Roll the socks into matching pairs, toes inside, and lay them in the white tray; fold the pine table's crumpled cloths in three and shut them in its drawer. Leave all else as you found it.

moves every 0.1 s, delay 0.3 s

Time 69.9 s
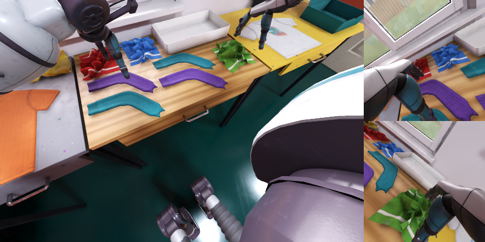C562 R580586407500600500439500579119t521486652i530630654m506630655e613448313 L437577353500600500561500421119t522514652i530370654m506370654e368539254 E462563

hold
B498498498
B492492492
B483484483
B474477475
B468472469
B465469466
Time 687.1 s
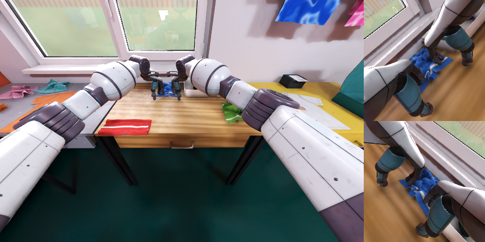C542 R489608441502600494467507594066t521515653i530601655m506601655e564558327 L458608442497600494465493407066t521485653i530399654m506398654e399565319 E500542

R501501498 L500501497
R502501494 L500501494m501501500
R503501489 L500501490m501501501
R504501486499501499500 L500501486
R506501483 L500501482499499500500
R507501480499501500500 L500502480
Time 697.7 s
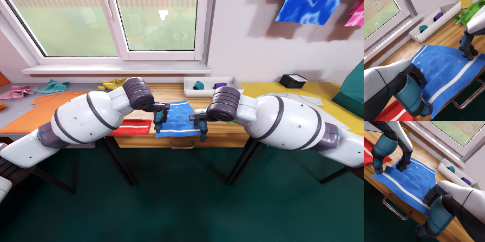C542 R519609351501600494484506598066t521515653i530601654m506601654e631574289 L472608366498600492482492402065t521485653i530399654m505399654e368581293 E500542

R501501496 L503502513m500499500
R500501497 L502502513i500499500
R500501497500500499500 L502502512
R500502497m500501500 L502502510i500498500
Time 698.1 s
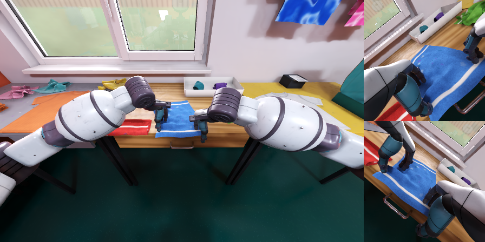C542 R519609350501600494484506598066t521515653i530601654m506601654e632574288 L473609370499600493482493402065t521485653i530400654m505400654e370582295 E500542

R500501498500500500500 L502502508
R501501499 L501502505m501498501
hold
hold
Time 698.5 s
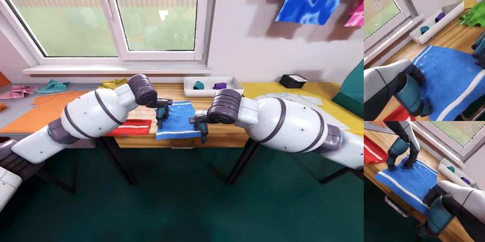C542 R519609349502600495484505599066t521515653i530601654m506602654e632574288 L474609374499600493481493402065t521485653i530400654m505399654e372582296 E500542

R500501500m500499501 Li499498501
hold
L500502501
Li500499500
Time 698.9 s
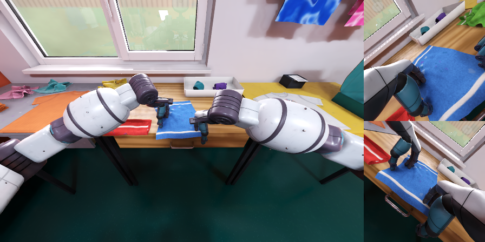C542 R519609349501600495484505599067t521515653i530601654m506602654e632574288 L474609375498600493482493402066t521485653i530399654m506399654e372582297 E500542

Lm499499500
hold
hold
Rm500499500 Li501499500
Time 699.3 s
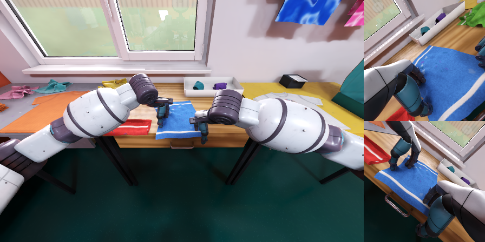C542 R519609349501600495484505599066t521515653i530601654m506602655e632574288 L474608375499600494482493402066t521485653i529399655m506398655e372582297 E500542

L500502502
L500502504
Rm501499499 L500501506
L500501506
L500501504500500499500i500499499
hold
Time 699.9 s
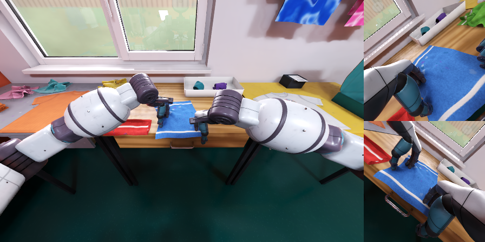C542 R519609349501600495484505599066t521515653i530601654m506601655e632574288 L474608377499600493482493402066t521485653i530399655m505398655e373582297 E500542

Rm499500501
Li500501500
L500501500m501500500
hold
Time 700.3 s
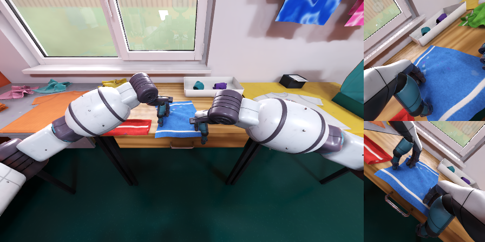C542 R519609349501600495484505599066t521515653i530601654m506600654e632574288 L474608378499600494481494402067t521485653i530398654m505398655e373582297 E500542

Rm500501500 L500500500
R500499499502500500500 L500496499501500500500
R500496498505500501500 L500490497502500500500
R500494497509500502500 L500485494504500500500
R500493497512501502500 L500485491507500500500m499500500
R499495496513500502500 L500490485511500499500
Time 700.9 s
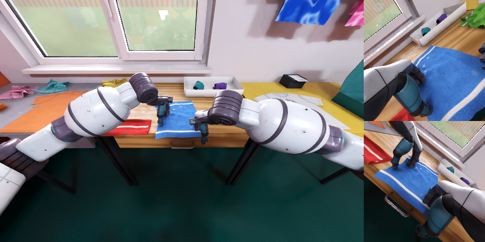C542 R519609348501600498483502599066t521515653i530601654m506601654e633574287 L474607377499600495482495402066t521485653i530399654m506398655e373582297 E500542

R498497496514500503500 L500494479513500498500
R498498496514500503500 L500498474515500497500
R498499496514500502500e506508488 L501498471517500497500e479509473
R497499496514500502500e505508489 L501500470517500497500e480509472
